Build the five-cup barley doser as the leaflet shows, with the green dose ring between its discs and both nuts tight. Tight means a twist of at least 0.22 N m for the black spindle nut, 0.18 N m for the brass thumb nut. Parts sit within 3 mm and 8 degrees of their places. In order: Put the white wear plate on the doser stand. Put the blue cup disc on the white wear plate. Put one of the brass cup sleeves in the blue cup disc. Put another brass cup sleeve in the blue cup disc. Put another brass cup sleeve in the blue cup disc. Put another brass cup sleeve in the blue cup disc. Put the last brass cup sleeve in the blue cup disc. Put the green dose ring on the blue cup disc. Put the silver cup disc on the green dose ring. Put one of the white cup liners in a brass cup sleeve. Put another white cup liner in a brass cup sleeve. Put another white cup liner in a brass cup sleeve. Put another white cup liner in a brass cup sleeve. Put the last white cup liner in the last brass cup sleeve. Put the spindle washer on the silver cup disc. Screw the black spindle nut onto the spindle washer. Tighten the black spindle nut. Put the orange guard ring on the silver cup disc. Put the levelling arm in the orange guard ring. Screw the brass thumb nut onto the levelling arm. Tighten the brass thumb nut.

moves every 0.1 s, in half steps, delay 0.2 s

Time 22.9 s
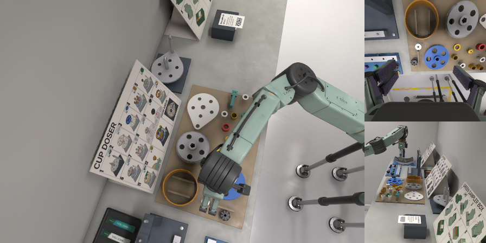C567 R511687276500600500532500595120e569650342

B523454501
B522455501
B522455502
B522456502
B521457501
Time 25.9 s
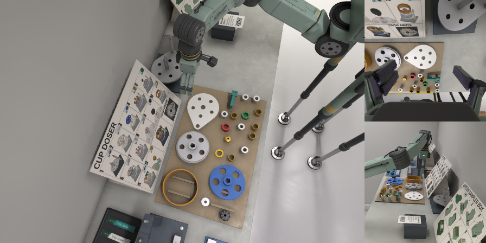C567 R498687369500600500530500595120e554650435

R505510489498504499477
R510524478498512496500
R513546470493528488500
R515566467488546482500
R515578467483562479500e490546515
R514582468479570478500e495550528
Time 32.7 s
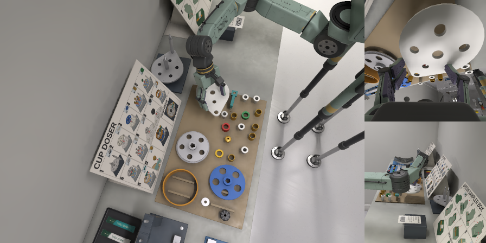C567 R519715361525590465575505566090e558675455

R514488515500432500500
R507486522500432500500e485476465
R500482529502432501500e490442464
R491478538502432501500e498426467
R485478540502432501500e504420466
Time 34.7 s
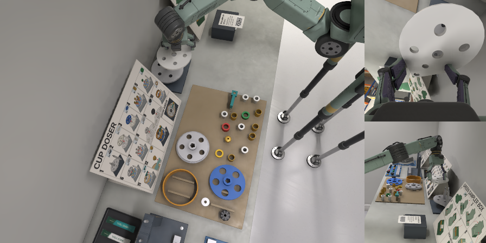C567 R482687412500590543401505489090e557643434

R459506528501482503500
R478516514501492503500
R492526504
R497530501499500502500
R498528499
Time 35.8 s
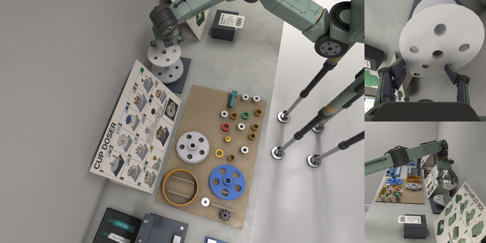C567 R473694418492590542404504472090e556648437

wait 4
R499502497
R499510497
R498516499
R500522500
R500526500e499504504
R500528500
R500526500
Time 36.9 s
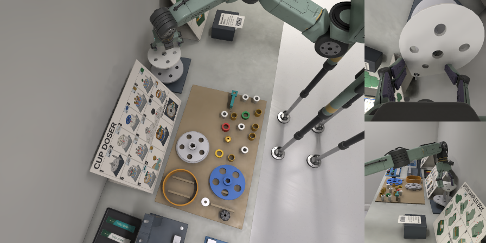C567 R473697418492590542404504472090e555650437

R500528500
R500528500
R502528501
R502528501
R500528500
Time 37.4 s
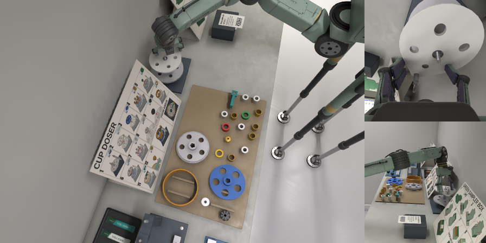C567 R472705418492590542404504472090e555652439

R500528500
R500528500
R500528500e499506502
R500526500
R502526501
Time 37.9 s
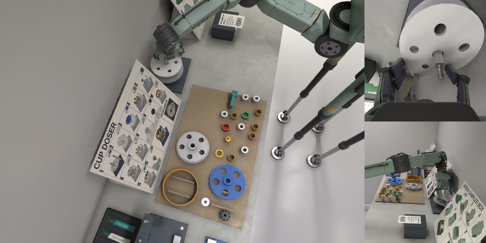C567 R472714418492590542404504472090e554657440

R502522501
R500516500
hold
hold
hold
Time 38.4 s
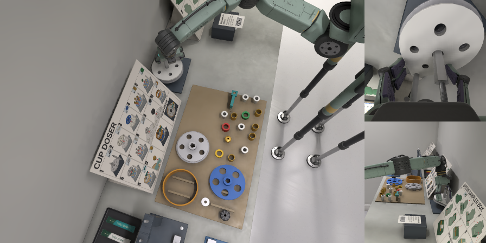C567 R473720418492590542404504472090e553659441

R503502502500500500510
R505502503500500500507
R503502502
hold
hold
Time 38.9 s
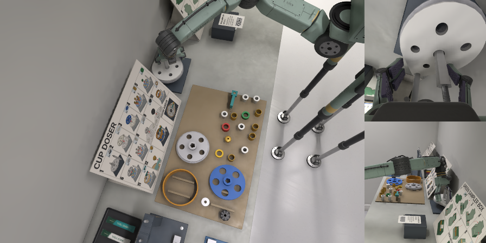C567 R473720418492590542404504472097e554659442

hold
hold
R500480500
R501456498
R504426491e506464487
R510410478e509452480
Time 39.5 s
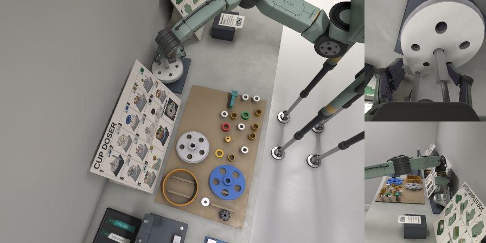C567 R473716418492590542404504472097e554657441

R521404451497500501500
R529414425494500498500
R537438407491500499500
R542456391487500498460e499476466
R546478386487498498460e496484466
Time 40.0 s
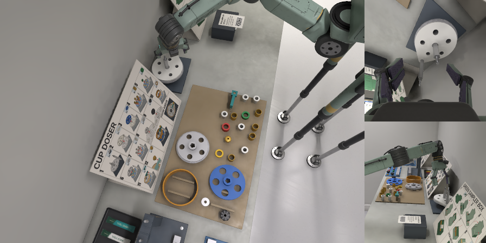C567 R478695406492592539404503472097e556648436

R549490381485498497460e492492466
R548504383485500497460e488502468
R546512382484500499460e485508465
R546518382482500498467e484512463
R548522383482500498500e485512461
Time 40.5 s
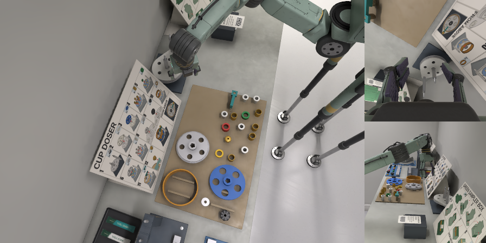C567 R492691372492596526404500471068e553645425

R546524386484500499500e484516460
R547528384484498499500e483520457
R544532385482498498500e485520454
R546536386482500498500e485522451
R546538386484500499500e487522448
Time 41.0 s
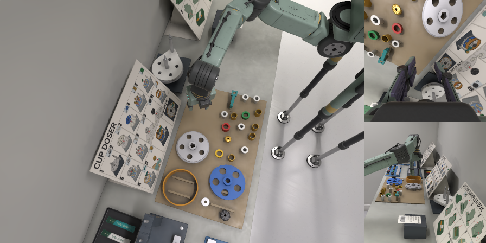C567 R505698340494599511405497470044e549649414

R546538386484498499500e488526446
R545540388484498499500e489530442
R545542388484500499500e492530441
R544544392484500499500e494532438
R544546392486498500500e498534436
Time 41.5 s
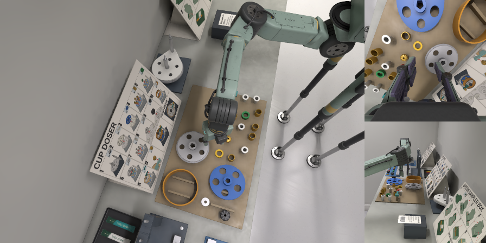C567 R516707312495600498405495470044e547654401

R540546399488498499500e502532436
R533542411488500499500e504524440
R525536435
R513526463
R504512483
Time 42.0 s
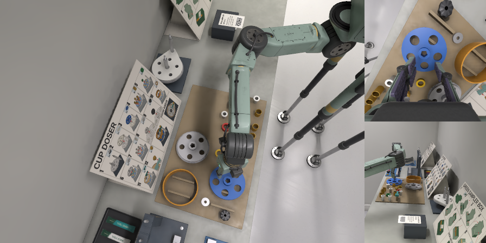C567 R527719286496599488405493470044e547662383

hold
R500500500
hold
hold
hold
hold
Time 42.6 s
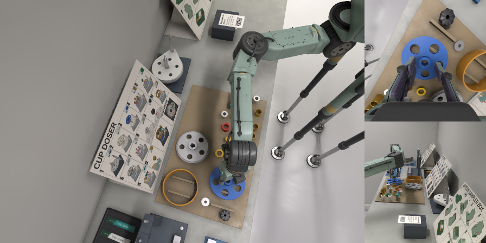C567 R528722283496599487405492470044e547665379

R500514500
R498530499
R498536499
R500530500
R500516500
hold
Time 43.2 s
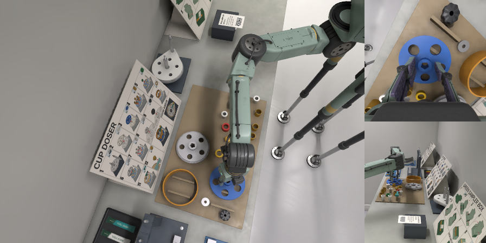C567 R528727282496599487405492470044e547667379

R500500500
R500500500500500500480
hold
hold
hold
hold
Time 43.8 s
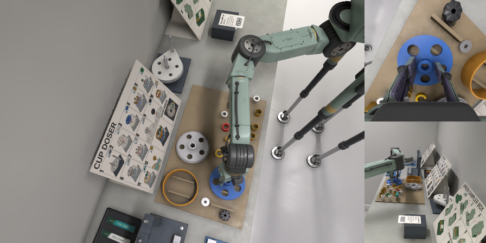C567 R528729283496599487405492470040e546669379

hold
hold
hold
R500480500
R499460502e506474499
R494438513
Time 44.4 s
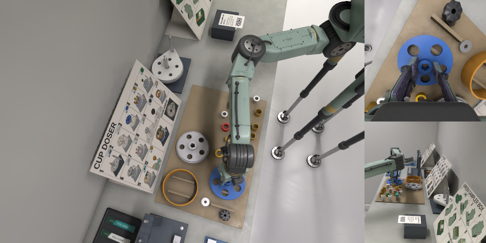C567 R528728283496599487405492470032e547668379

R488424528
R475422555
R464428577503498499500e497462558
R457436592e497464568
R455444598504500498500e499472569
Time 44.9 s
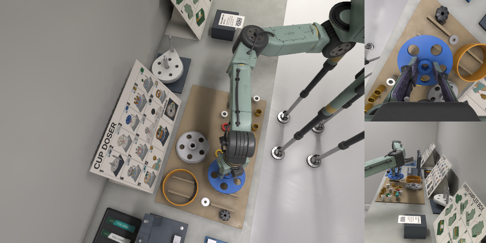C567 R525713289496599487405492470032e547661385

R450452602504500498500e502478572
R452456603504498498500e504482568
R452460603506498499500e507484565
R452464603e508486563
R449466608506498499500e510488560
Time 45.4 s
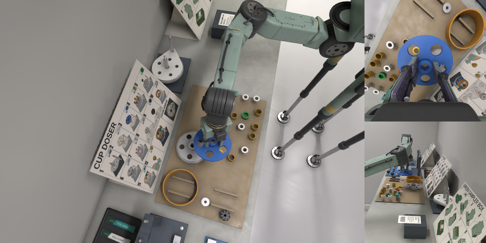C567 R512697318497599490405494469032e547653408

R449468611e511490558
R451472607504498498500e513492552
R451474604e512494547
R451478604506500499500e512494539
R450480609e511494537
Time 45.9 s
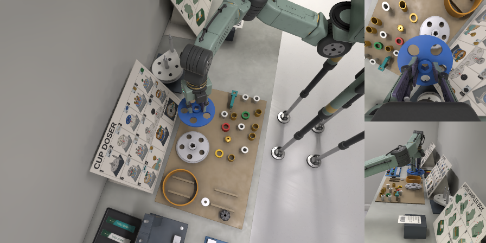C567 R498688347499600493406496467032e550650423

R450482609504498501500e511498534
R449486608504498501500e508500527
R449490608506498499500e505500518
R450496609e503504517
R450502609503500499500e501506513
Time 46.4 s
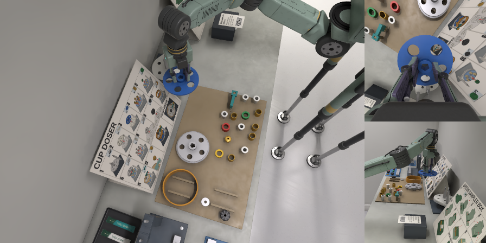C567 R486684373499600496406498466032e553650431

R448510609504500501500e498508506
R455524595e496514507
R463538579e495518511
R477554548502500501500
R488562521
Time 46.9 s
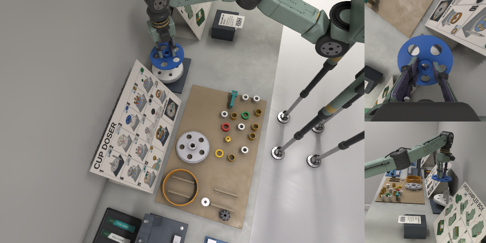C567 R472687404500600499406500465032e552653434

R495556504
R500538500
R501520498
hold
hold
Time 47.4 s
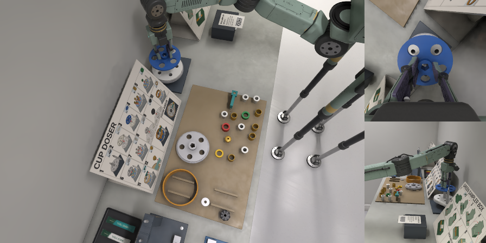C567 R469700408500600500406500465032e552660439

hold
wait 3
R500502500
R500504500
R500506500
R500510500
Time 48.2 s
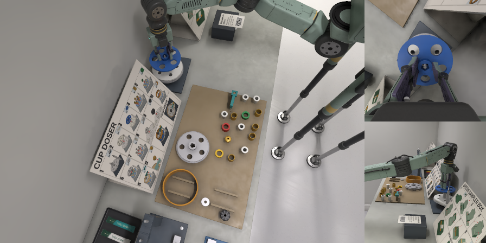C567 R469701408500600499406500465032e552660439

R502512501
R502514501
R500522500500498500500
R500530500e500510507
R500532500e500510507
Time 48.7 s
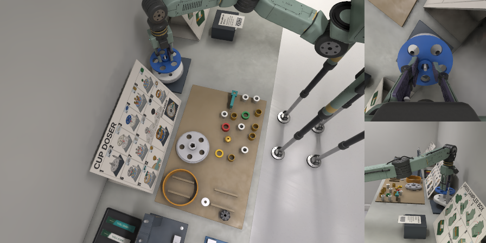C567 R469704408500600500406500465032e552661440

R500532500e500512507
R500532500e500514507
R500530500e500514507
R500524500
R500514500
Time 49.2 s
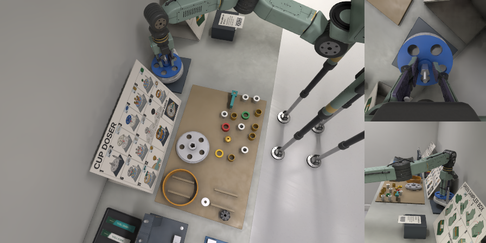C567 R469714408500600500407500464032e552666442

hold
R500502500
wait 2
R500502500500500500510
R500502500500500500508
hold
